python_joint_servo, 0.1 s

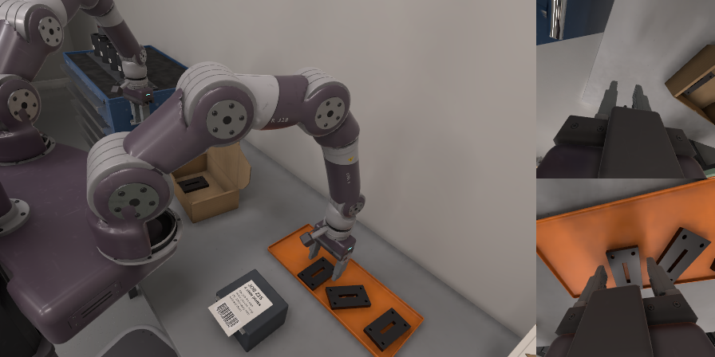R joints 32 51 30 77 0 23 -15, 415 -413 36, -1 1 -100, -29 -96 0, 72. L joints 22 48 6 90 0 38 -21, 480 355 162, -3 0 -100, 1 -100 0, 30. Torso joints 785. Base. Camera -141 -523 683, 71 39 -59, 54 -83 9
right.servo_j([0.565, 0.894, 0.523, 1.339, 0.001, 0.395, -0.267])
right.gripper.move(0.072)
left.servo_j([0.376, 0.829, 0.104, 1.564, -0.008, 0.669, -0.360])
left.gripper.move(0.030)
torso.move(0.785)
base.move(0.000, 0.000, 0.000)

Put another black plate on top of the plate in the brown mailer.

right.servo_j([0.565, 0.925, 0.527, 1.318, 0.002, 0.375, -0.269])
left.servo_j([0.375, 0.830, 0.104, 1.563, -0.008, 0.670, -0.360])
